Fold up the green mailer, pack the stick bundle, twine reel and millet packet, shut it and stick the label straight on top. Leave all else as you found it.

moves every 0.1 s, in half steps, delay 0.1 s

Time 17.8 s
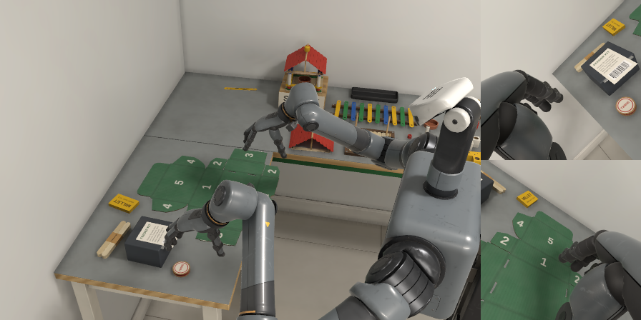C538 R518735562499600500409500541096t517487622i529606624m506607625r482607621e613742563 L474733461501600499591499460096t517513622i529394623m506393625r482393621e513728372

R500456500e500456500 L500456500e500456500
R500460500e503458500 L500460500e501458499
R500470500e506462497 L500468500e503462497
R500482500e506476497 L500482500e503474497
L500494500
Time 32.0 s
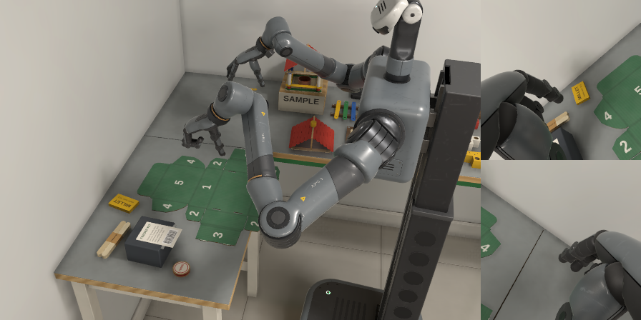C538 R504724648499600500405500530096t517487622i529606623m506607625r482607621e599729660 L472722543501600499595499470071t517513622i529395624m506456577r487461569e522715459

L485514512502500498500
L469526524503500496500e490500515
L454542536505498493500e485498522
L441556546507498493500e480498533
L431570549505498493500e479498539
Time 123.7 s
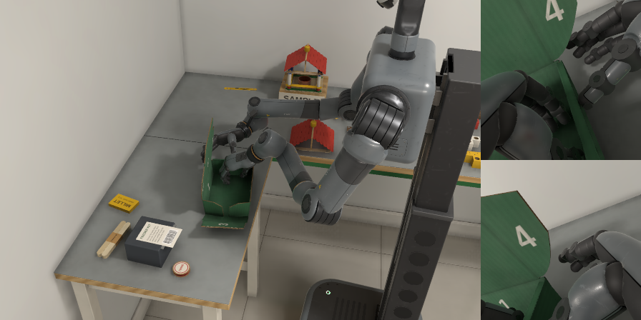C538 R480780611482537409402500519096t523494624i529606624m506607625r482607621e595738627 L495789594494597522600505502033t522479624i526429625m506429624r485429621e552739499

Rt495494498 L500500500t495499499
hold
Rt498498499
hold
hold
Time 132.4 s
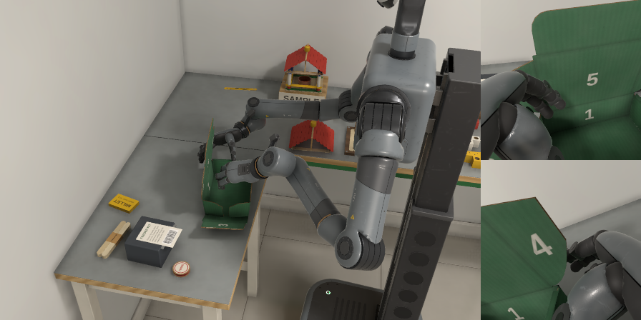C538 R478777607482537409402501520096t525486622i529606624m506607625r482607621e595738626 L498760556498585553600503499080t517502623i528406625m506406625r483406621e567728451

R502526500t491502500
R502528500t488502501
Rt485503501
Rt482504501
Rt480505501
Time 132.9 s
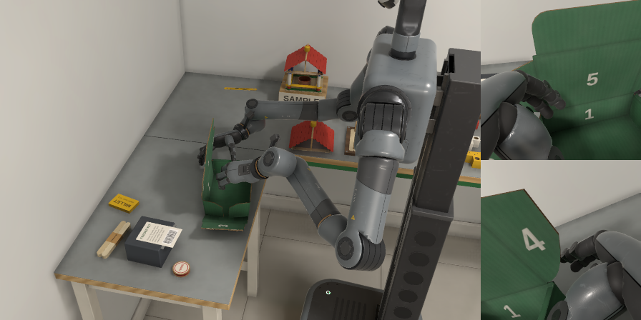C538 R478779607483536408402503520096t531484621i529606624m506607625r482607621e593737625 L498760556498585553600503499080t517502623i528406625m506406625r483406621e567728451

Rt478505500
Rt476506500
Rt476506500
Rt477507500 L494502503
R504522501t478507500
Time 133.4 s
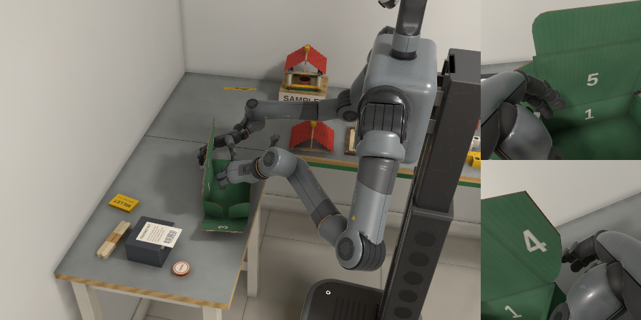C538 R478779606483536408402503520096t528485621i529606624m506607625r482607621e593737626 L498760556498585553600503499080t517502623i528406625m506406625r483406621e567728451

Rt478508500 L494502503
Rt478508500
hold
hold
hold
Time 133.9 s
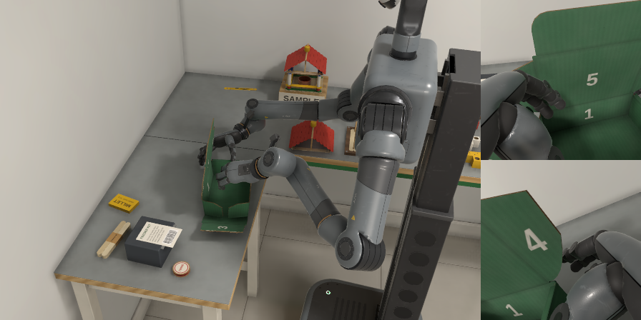C538 R478779606483536408402503519096t528488622i529606624m506607625r482607621e593737626 L498760556498585553600503499080t517502623i528406625m506406625r483406621e567728452

hold
hold
hold
hold
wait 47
R500488500 L495490462514498498500t500503500i500497500m500496500r500496500e525472461
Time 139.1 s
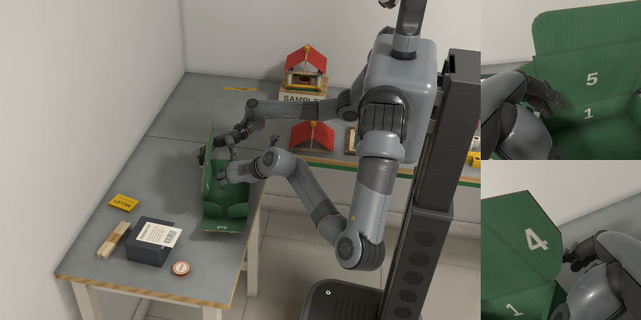C538 R478778606483536408402503520096t527489622i529606624m506607625r482607621e593737626 L498760556498585553600503499080t517502623i528406625m506406625r483406621e567728452

R495456507 L493476424526496499500t500508499i501494500m500491500r499491500e555444427
R499458538t481505499 L485464411530496500500t500511499i501492500m500488500r499491500
R503476576t497511503i500498501m500498500r500497500 L476456416530496500500i501492499r499492499
R508492598t508513503i499492501m500492500r501491500 L461456428532496500500
R513496593502500502500t511513502i499489501m500489500r501489500 L446460438532496500500
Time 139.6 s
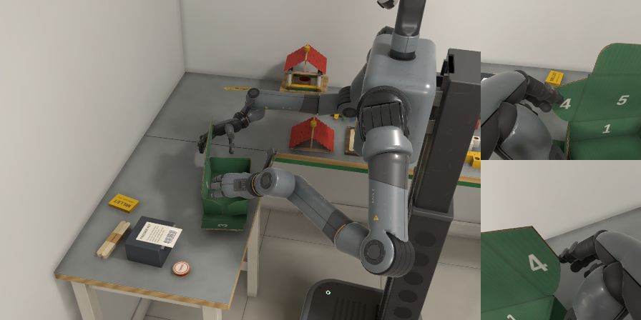C538 R478771617482538409402501520091t507498623i529604624m506605625r482605621e595736630 L494751537496570572600502503096t517513622i529396624m506393625r482395621e578715437

R547488553514498498500t507507500i499488500m500489500r501489500 L432468442530494500500r500499500
R581476502526496497500t503506499i499489500m500488500r501489500 L423480447530494500500
R591470454532494496500t501509500i499489500m500488500r501489500 L420498457530494500500
R577468426532492498500t501514500i499488500m500488500r501489500 L418516474530494500500
R557474408532492496500i499489500m500488500r501489500 L426538507522496501500
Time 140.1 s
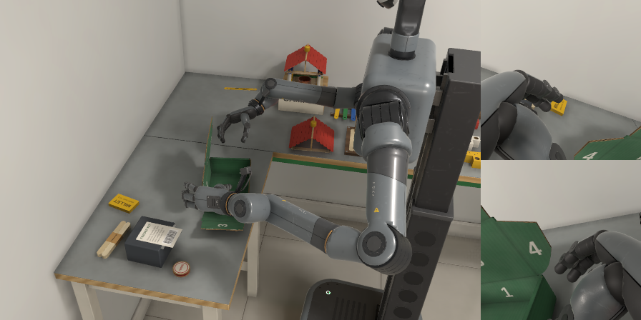C538 R495767621485555418401499517055t516513624i527585625m506586625r484587621e610736636 L474745525493546588600500508096t517513622i529394623m506393625r482393621e574707432

R540482398530494496500t500508500i499488500m500488500r501489500 L442548533514496500500
R527486392530494496500t500501500i499495500m500489500r501488499 L467534530
R522488388532492496500t500502500i499494500m500494500r501494499 L492514513
R518492387532492498500t500502499m500499499r500496500 L504502501500500500500
R514504387530494498500t501513497i499491498m500497499 L504500500
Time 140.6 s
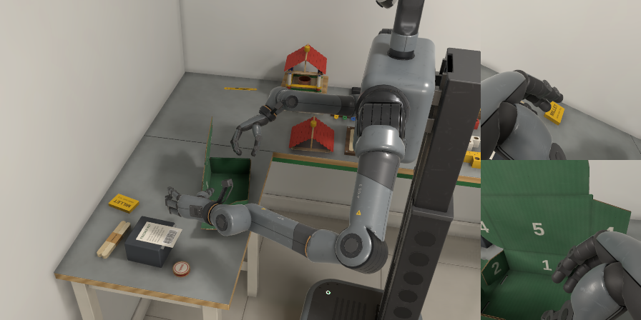C538 R504763594492577437401499511032t517523624i526571625m506571625r485571621e622738630 L464752529491538592600499510096t517513622i529394623m506393625r482393621e565716440

R505526397524496497500t500502500i500498500m500499500
R501544411516496498500t501508499i500495499m500496500r500499500
R500554448508498499500t499494501i500503500m500500501
R500556484i500503500m500501500
R498558500
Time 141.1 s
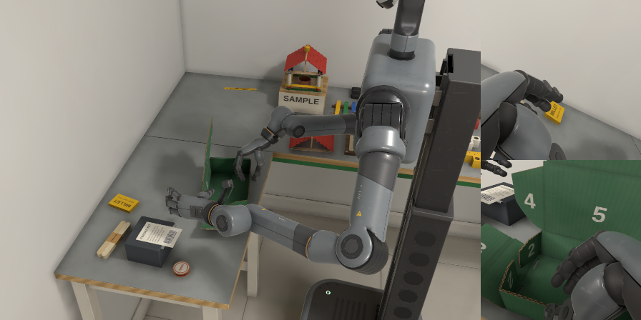C538 R505773573495586450400499508023t517528623i525567624m506568625r485570621e620742617 L464752529491537592600499510096t517513622i529394623m506393625r482393621e565716439

R498554502
R498532502
hold
R500500500
Rt500503500i500499500m500498500r500497500
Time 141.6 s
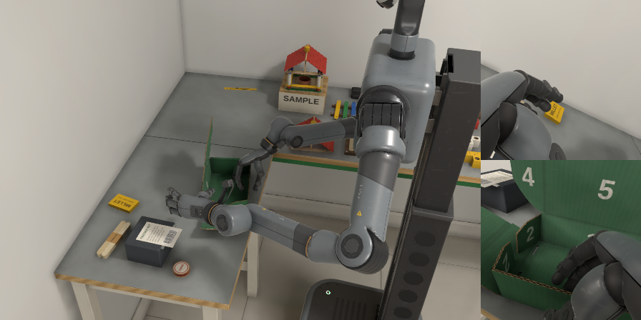C538 R505782573495586450400499508029t516524623i526569624m506570624r485570621e620742616 L464752529491537592600499510096t517513622i529394623m506393625r482393621e565716440

Rt500505500i500496500m500495500r500495500
Rr500495500
Rt500504500i500496500m500495500r500495500
Rt500504500i500496500m500495500r500495500
Ri500496500m500495500r500495500
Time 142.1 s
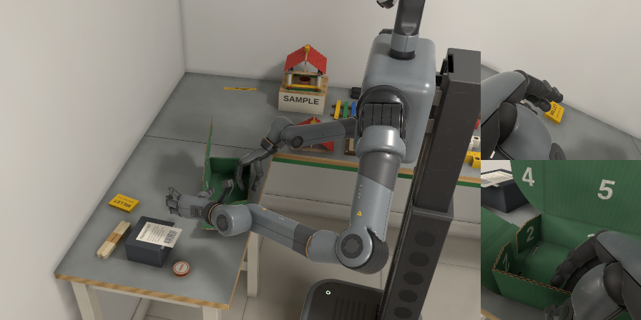C538 R505782573495586450400499508018t516530623i525565624m506564624r486563621e620742616 L464752529491537592600499510096t517513622i529394623m506393625r482393621e565716440

Rt500504500i500496500m500495500r500494500
Rt500504500i500496500m500495500r500494500
Rt500504500i500496500m500495500r501494500
Rt500504500i500496500m500495500r500495500
Rt500504500i500496500m500495500
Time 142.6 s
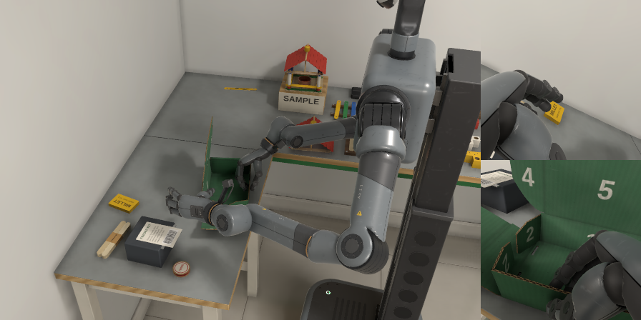C538 R505782573495586450400498508005t517535623i525558624m506556625r487555622e620742616 L464752529491537592600499510096t517513622i529394623m506393625r482393621e565716440

Rt500499500i500496500r500499499
Ri500495500m500499500
Rt501507498i500498499m500498499r500498499
Rt502521493i499492496m500495497
Rt504531487i499487493m500491495r500496498
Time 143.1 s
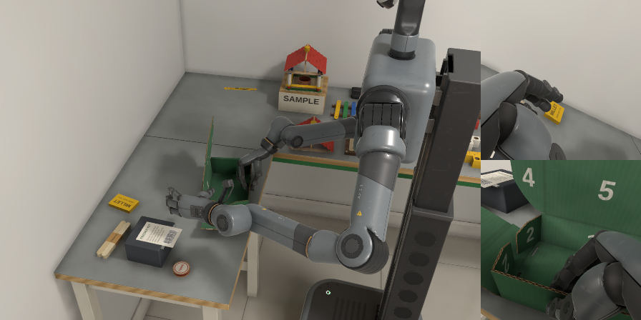C538 R505782573495586450400498508000t517536623i524553624m506553625r487553621e620742616 L464752529491537592600499510096t517513622i529394623m506393625r482393621e565716440

R500500502500502500500t505532484i499485492m500490494r500494497
R503500508500510500500t505531485i499485493m500489495
R506500515500520500500r500495498
R508500517500526500500
R508500517502526500500m500489494e525500471
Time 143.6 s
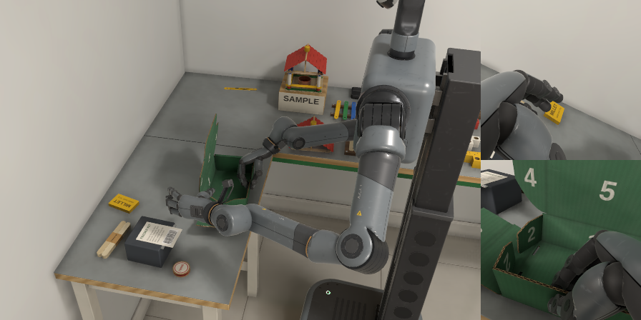C538 R505782575489586450402498518000t516539623i524552623m506553625r487553621e623743613 L464752529491537592600499510096t517513622i529394623m506393625r482393621e565716439

R506502519502526498500e521498487
R506502517500522498500e516498498
R503500512500504500500e503498522
R500500504500486500500
R498500502500486500500
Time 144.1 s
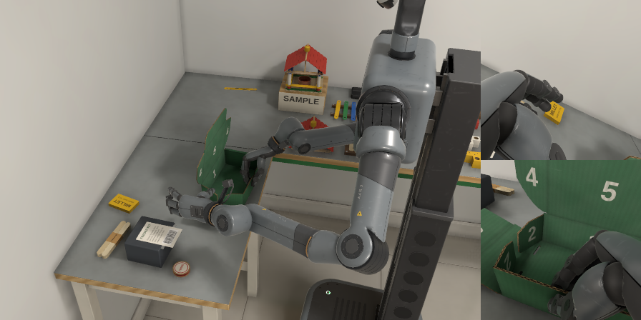C538 R507782579483587453405498531000t516539623i524552624m506552625r487553621e627742611 L464752529491537592600499510096t517513622i529394623m506393625r482393621e565716440

hold
R500500500500498500500
hold
hold
hold
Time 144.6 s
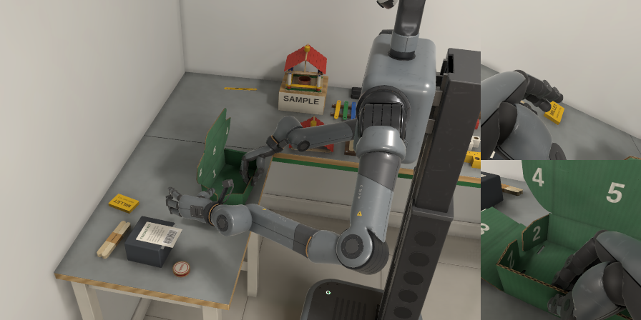C538 R507782579485587452403498526000t516539623i524552624m506552625r487552620e626742616 L464752529491537592600499510096t517513622i529394623m506393625r482393621e565716439

hold
L502500498
hold
L502498498
hold
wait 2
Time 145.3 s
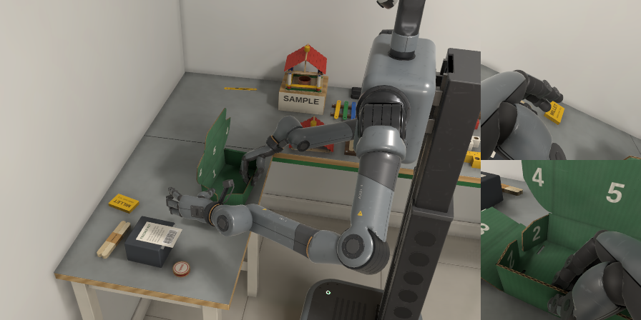C538 R507782579485587452403498526000t516539623i524552624m506552625r487552620e626742616 L464752529491537592600499510096t517513622i529394623m506393625r482393621e565715439

R500506500 L492504535500506500500
R500512498 L487508570500514500500
R500514500 L482508585500516500500
L480510583498516500500
L480510581498516500500
